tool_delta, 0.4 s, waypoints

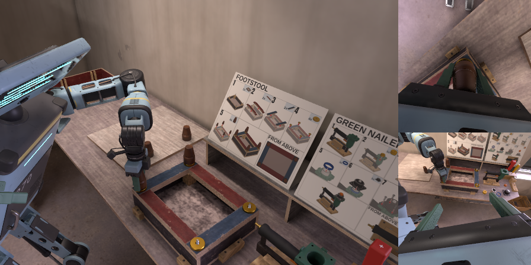R -393 459 489, 63 56 54, 75 -28 -59, 110. L -222 796 892, 0 100 0, 17 0 99, 47. Base. Camera 923, 0 54 84, 100 1 0

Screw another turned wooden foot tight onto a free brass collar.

R500500501 L499501500500500604491 B500500500
